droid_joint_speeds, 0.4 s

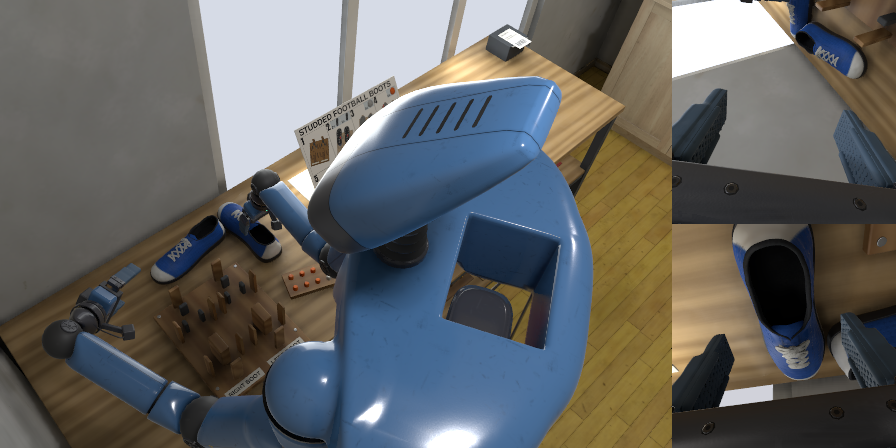R joints 33 17 77 1 -79 -4, 511 -495 921, 21 -12 -97, 49 87 0, 94. L joints -6 32 77 60 -92 1, 624 -40 1173, 4 -88 -48, 33 47 -82, 94. Torso joints 831. Base. Camera -26 536 2388, 17 -59 -79, -95 -32 4

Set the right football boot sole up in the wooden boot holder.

[-0.01, 0.01, -0.06, 0.00, 0.03, -0.01, 0.00, 0.01, 0.01, -0.04, 0.03, -0.01, 0.00, 0.00, 0.000, 0.000, 0.000, 0.000]
